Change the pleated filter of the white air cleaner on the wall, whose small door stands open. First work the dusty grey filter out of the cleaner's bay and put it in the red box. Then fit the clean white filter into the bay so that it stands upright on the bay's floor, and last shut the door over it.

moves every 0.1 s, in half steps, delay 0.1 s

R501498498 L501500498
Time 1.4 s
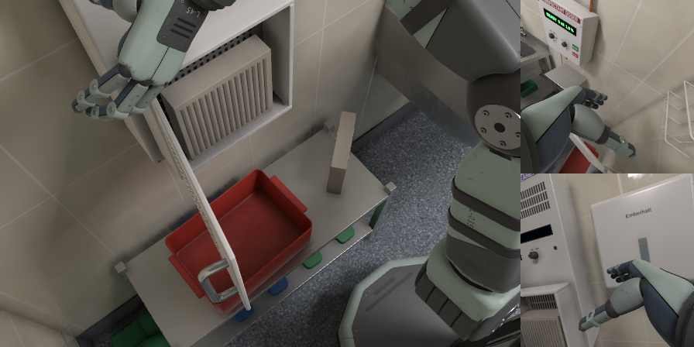C562 R555621398408532479467463587081t513490603i518589604m503590605r489590602e672611408 L459579323418548531510458590081t513510603i518411604m503411605r489410602e547575305

L496504507492504500500t500497501i500503501m500504500r500504500
L487514524480508501500t500493501i500507501m500507500r500507500e503508528
R500500498 L481524540465514500500t500490501i500510501m500510500r500510500e510512543
L480534552455520501500t500493502i500504501m500503500r500505500e512516549
L482540554449524500500t500480501i500510501m500506500r500504500e510516543
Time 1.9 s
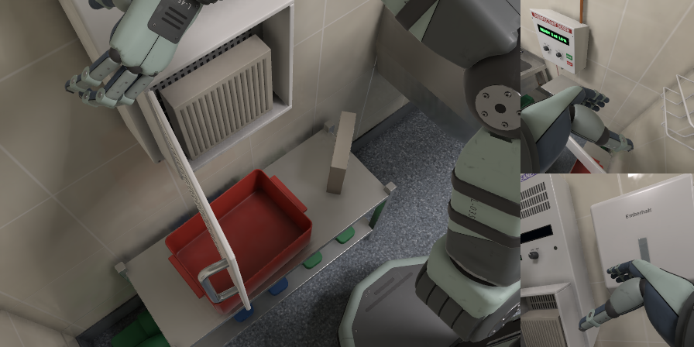C562 R555621398408532479467463587081t513490603i518589604m503590605r489590602e672611408 L456583330420553528517475595071t513502605i518420606m503418605r490418602e548576310

L487542550449526500500t500499500i500501500m500502500
L496544544451528500500t500495500i500503500m500503500
L504546540451530502500t501483498i500510500m500507500r500501500
L512548534451530502500t500505499i500499499m500501500
R501498496 L520550532451530502500t500495500i500503500m500503500e518500500
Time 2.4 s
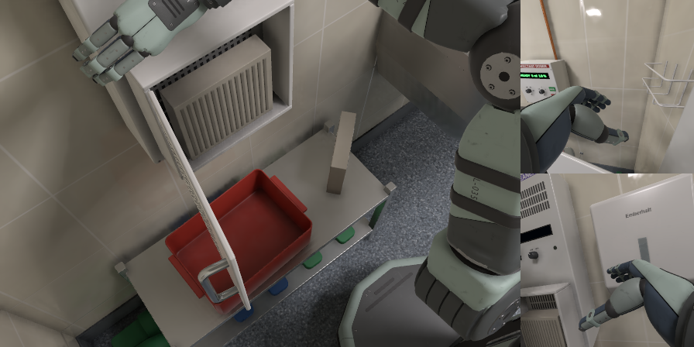C562 R555621398408532479467463587081t513490603i518589604m503590605r489590602e672611408 L454595342426564519540520590048t513487606i518428607m503424605r490421602e552579318

L527552526453532501500t500514499i500493499m500496500e509494486
L532554521453534501500m500497500e507490478
L539556515455534501500e506488474
L545558514455536501500t500504499e476486461
L550558511455536501500i500499500e444486448
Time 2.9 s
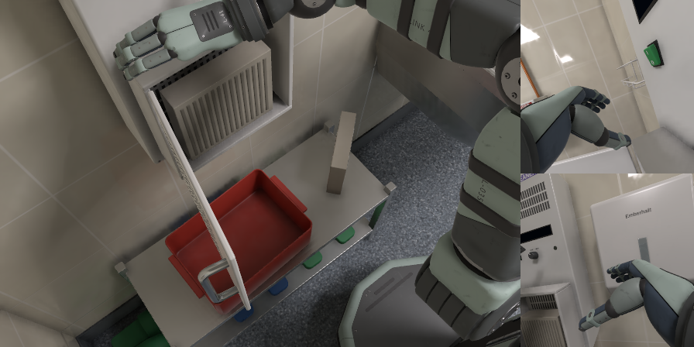C562 R555621398408532479467463587081t513490603i518589604m503590605r489590602e672611408 L464611350430570510564556553065t513499605i518422605m503421605r490421602e554576311

L553556508457538500500e439492451
L557556507457538500500e452496464
L559558506457538500500e470498476
L562558508457538500500e483500488
L559556506457538500500e490500492
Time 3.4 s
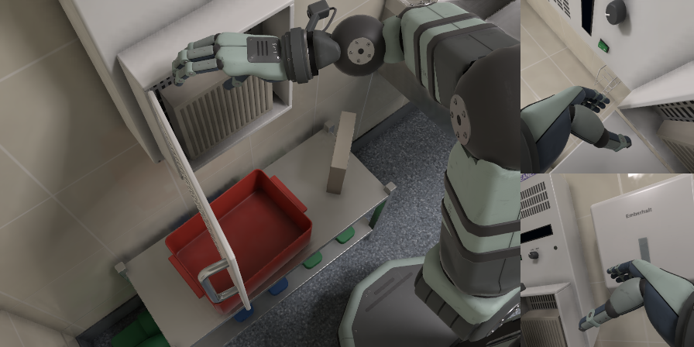C562 R555621398408532479467463587081t513490603i518589604m503590605r489590602e672611408 L477625352432573506573568508066t513500604i518421605m503421605r490421602e544575303

L558552509457538502500e495500495
L552550510457538502500
L545546514457538502500
L541544517457538502500
L533540525458538504500
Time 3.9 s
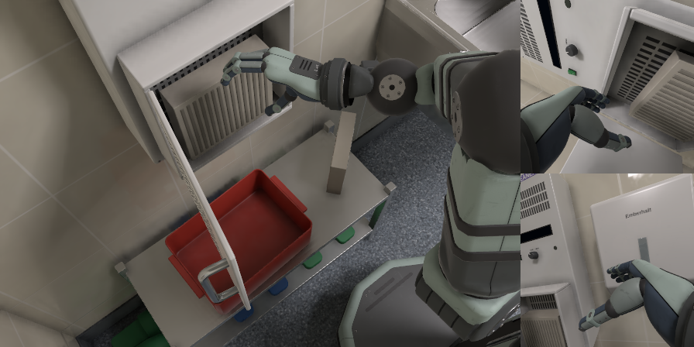C562 R555621398408532479467463587081t513490603i518589604m503590605r489590602e672611408 L492639356431572500563560452066t513500604i518421605m503421605r490421602e544575302

L523536534458538504500
L509528537464532505500
L495518538474524504500
L488508528484514502500
L493502512
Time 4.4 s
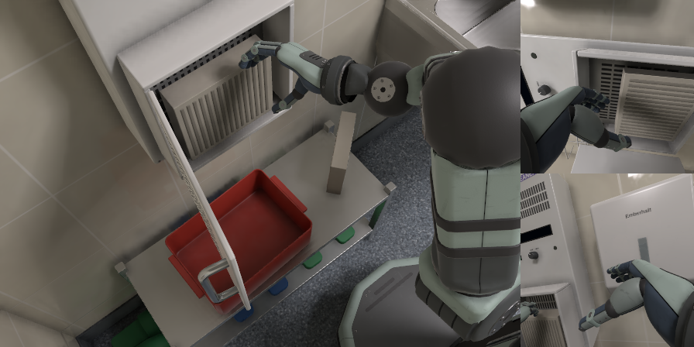C562 R555621398408532479467463587081t513490603i518589604m503590605r489590602e672611408 L494646365428570497546545423066t513500604i518421605m503421605r490421602e538576304

L500500500500502500500
hold
L501498496
L492504502500508502500
L482512511502522501500
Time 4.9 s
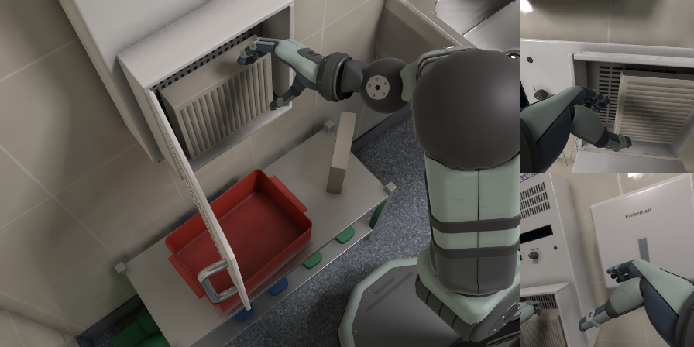C562 R555621398408532479467463587081t513490603i518589604m503590605r489590602e672611408 L493646366428569498544544422066t513500604i518421605m503421605r490421602e537577304

L474518519505530503500
L467518524505530503500
L464514529502522501500
L466508531
L475506531498502500500
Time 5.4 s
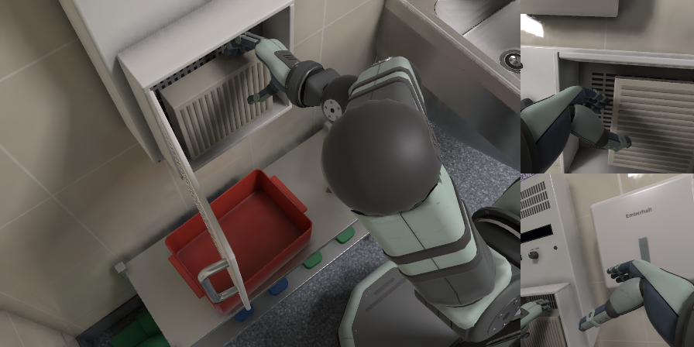C562 R554621398408532479467463587081t513490603i518589604m503590605r489590602e672611408 L485650374428568515526546415066t513500604i518421605m503421605r490421602e520583297

L482510529495496497500
L490516519490490492500
L498520507482486486500
L503520497480484484500
L505514495482484486500
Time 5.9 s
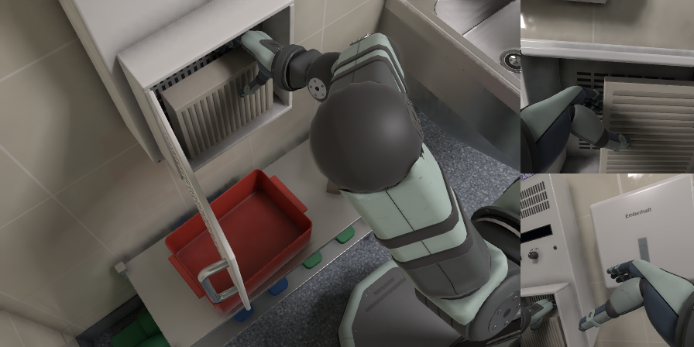C562 R555621398408532479467463587081t513490603i518589604m503590605r489590602e672611408 L482654379433574503535535413066t513500604i518421605m503421605r490421602e518585303

L503508495487488491500
hold
L501500496498498499500
hold
hold
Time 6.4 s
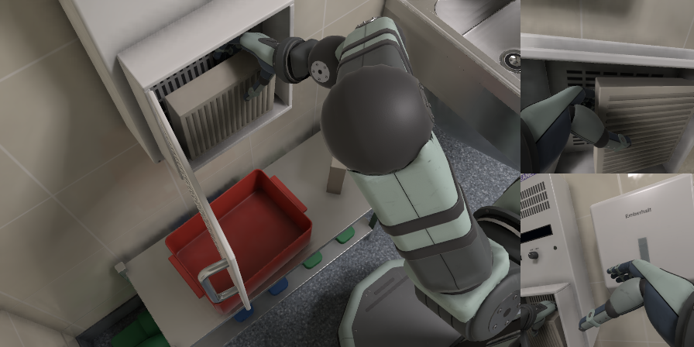C562 R555621398408532479467463587081t513490603i518589604m503590605r489590602e672611408 L482656378437578492543526414066t513500604i518421605m503421605r490421602e520585307

L500500498
hold
Lt500497500i500501500m500502500r500502500
L503498495t500494500i500499500m500505500r500505500
L504498493r500505500
L506498490t500494500i500499500m500505500r500505500
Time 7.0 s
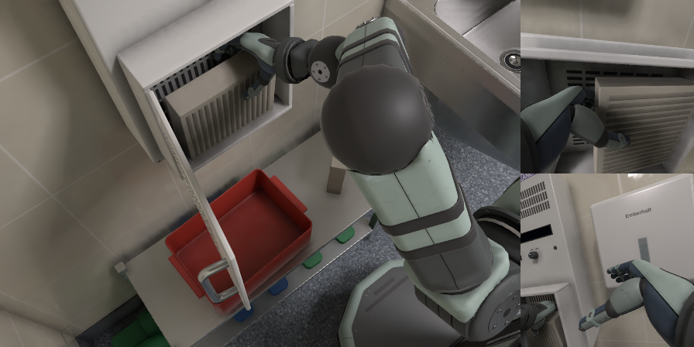C562 R555621398408532479467463587081t513490603i518589604m503590605r489590602e672611408 L483656378437578492543526414061t513496604i518421605m503424605r490424602e520585307

L505500488t500495500m500505500r500505500
L505500488t500495500m500505500r500505500
L506500490t500495500m500505500r500505500
L506500492t500495500m500505500r500505500
L506500492m500505500r500505500
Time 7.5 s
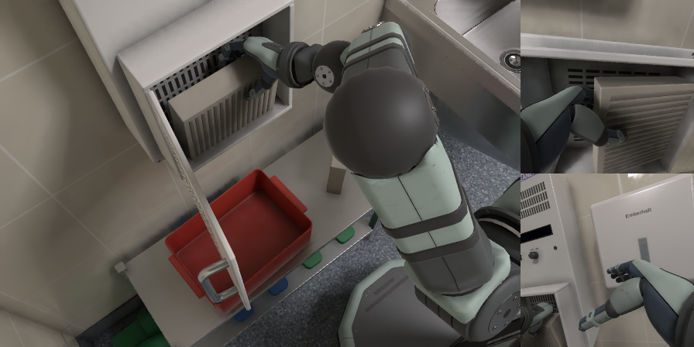C562 R555621398408532479467463587081t513490603i518589604m503590605r489590602e672611408 L484656376437578492543526414051t513490604i518420605m504431605r490431602e521584306

L504498493t500501500m500505500r500505500
L502498493m500502500r500505500
L501500496t500495500i500503501r500498500
Lt500487499i500506501
Lt500484498i500508501m500503499
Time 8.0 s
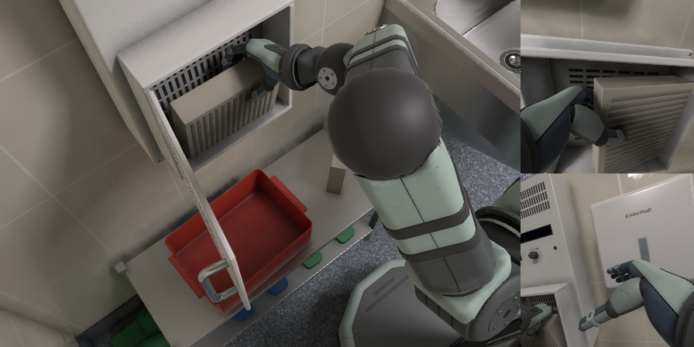C562 R555621398408532479467463587081t513490603i518589604m503590605r489590602e672611408 L485656375437578492543526414048t513489605i517421606m503435606r490435602e521584305

Lm500505498
Lt501487498i500505500m500508498r500501500
Lt501487498
L501498496
L503498495i500501500
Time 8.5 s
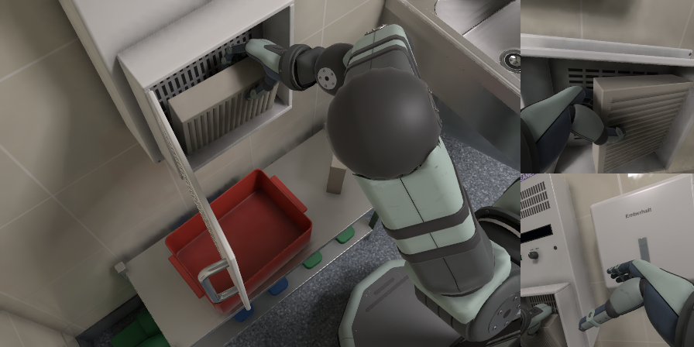C562 R555621398408532479467463587081t513490603i518589604m503590605r489590602e672611408 L485656375437578492543526414042t513486605i517428606m503434605r490434602e521584305

hold
hold
L501496496
L504490493
L509484486
L520484473
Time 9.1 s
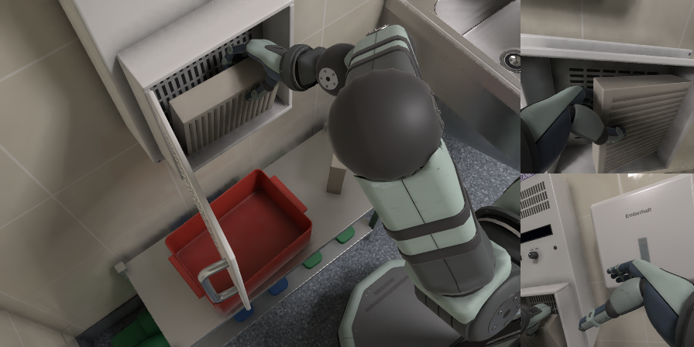C562 R555621398408532479467463587081t513490603i518589604m503590605r489590602e672611408 L485656374437578492543526414042t513486605i517428606m503434605r490434602e522583304

L531486458
L544488442502494501500
L550490434504490501500e541476482
L546490442504486501500e545478491
L536490454504486501500e545484497
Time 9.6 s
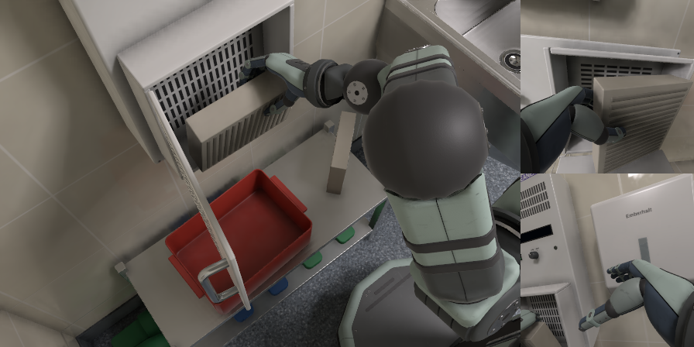C562 R555621398408532479467463587081t513490603i518589604m503590605r489590602e672611408 L495652361437577491547529416042t513486605i517428606m503434605r490434602e531577297

L521494474502490501500
hold
hold
hold
hold
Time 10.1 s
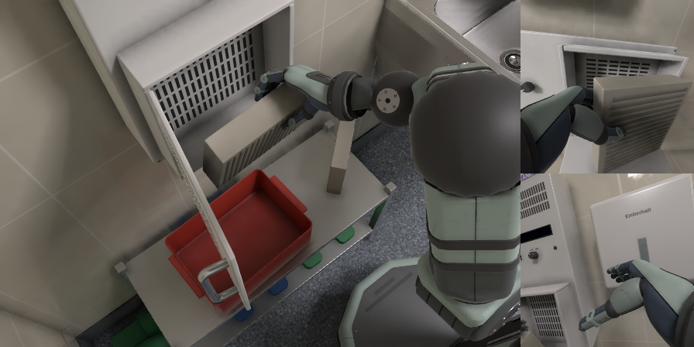C562 R555621398408532479467463587081t513490603i518589604m503590605r489590602e672611409 L499651357437577489551530420042t513486605i517428606m503434605r490434602e535576298

L501498496
hold
L501498496
Lt499487498
hold
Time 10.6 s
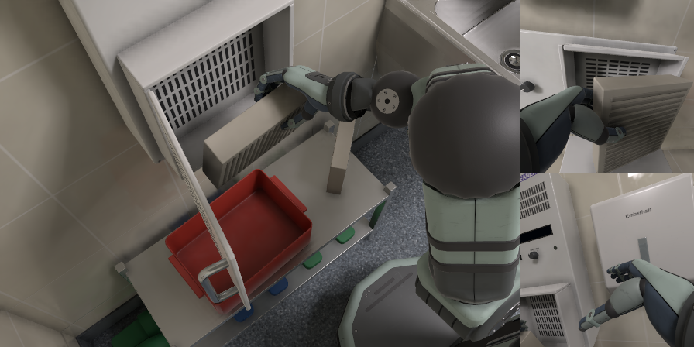C562 R555621398408532479467463587081t513490603i518589604m503590605r489590602e672611408 L499651357437577489551530420042t513486605i517428606m503434605r490434602e535576297

hold
R501500498 L501500498
R501508498e500510500 L501508498e499510502
R501518496e498520500 L501518498e498520500
R499526496e498530500 L499526496e500530500
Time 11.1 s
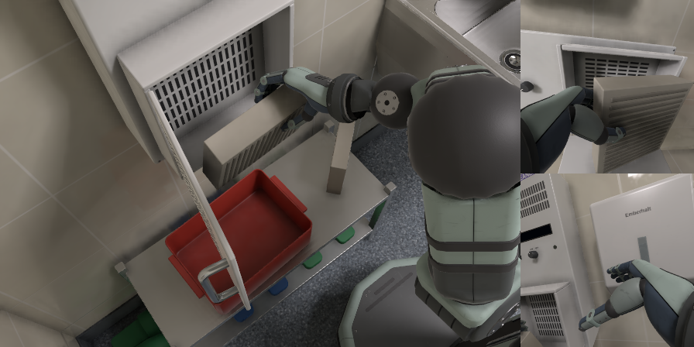C562 R555623398408532479467463587081t513490603i518589604m503590605r489590602e672611409 L499653357437577489551530420042t513486605i517428606m503434605r490434602e535576297

R500534498e498536500 L499534496e500536500
R500542498e499544502 L501542498e499542506
R501552496e499548504 L501552498e499546513
R501550498e499548504 L501550498e500544510
R501544498e500544502 L500544498e499542504
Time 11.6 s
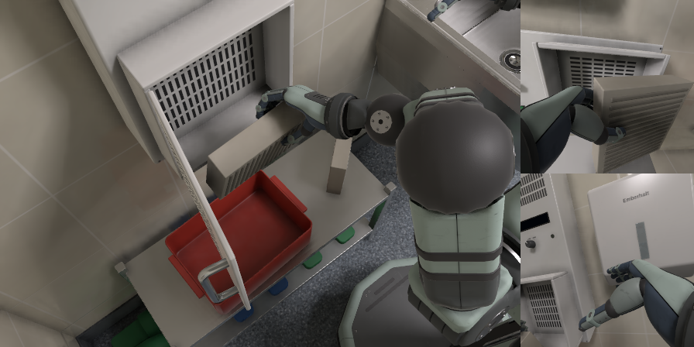C562 R555634398408532479467463587081t513490603i518589604m503590605r489590602e672621409 L499664356437577489551530420042t513486605i517428606m503434605r490434602e535586298

R501538496e500542500 L500538498e499542502
R501536496e500540500 L501536496e500542498
R499538496e498542500 L501538496e500542500
R500542498e499544502 L501542498e499542504
R500540498e498542500 L500542498e499542504
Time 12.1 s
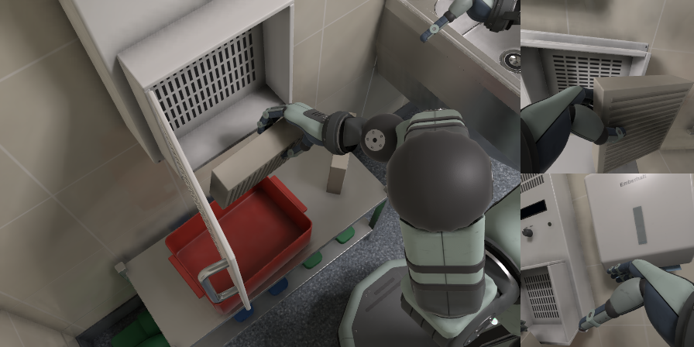C562 R555645398408532479467463587081t513490603i518589604m503590605r489590602e672632409 L499675356437577489551530420042t513486605i517428606m503434605r490434602e535597299

R501538498e500540500 L500538498e500542500
R501536496e500540500 L501536498e500542498
R501540496e500542500 L501540498e499542502
R501540498e500542500 L501540498e499542502
R500538498e500542500 L500538498e500542500
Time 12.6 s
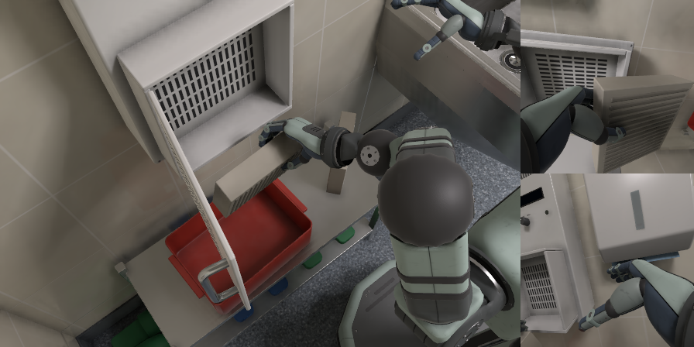C562 R555656398408532479467463587081t513490603i518589604m503590605r489590602e672643409 L499686356437577489551530420042t513486605i517428606m503434605r490434602e535608299

R500540498e498542500 L501538498e500542500
R501542496e499544502 L501542496e499542502
R501542496e499544502 L501542498e499542504
R501536498e500540500 L500538498e500542500
R500538498e500540500 L500538498e500542500
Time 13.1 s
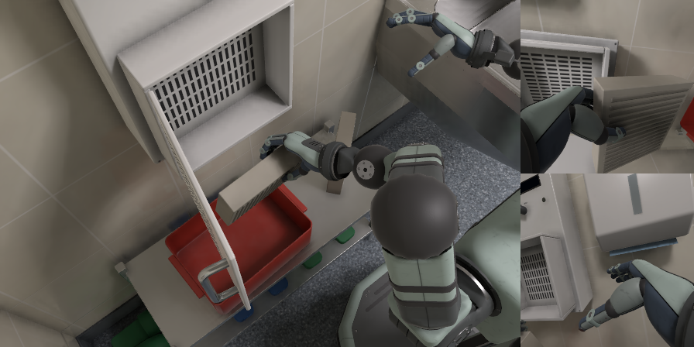C562 R555667398408532479467463587081t513490603i518589604m503590605r489590602e672654409 L499697357437577489551530420042t513486605i517428606m503434605r490434602e535619299

R500540498e498542500 L500540498e499542502
R499542496e498542500 L501540498e499542502
R501540498e500542500 L501540498e498542500
R501538498e500542500 L501538498e500542500
R501536498e500542500 L500536498e500542498
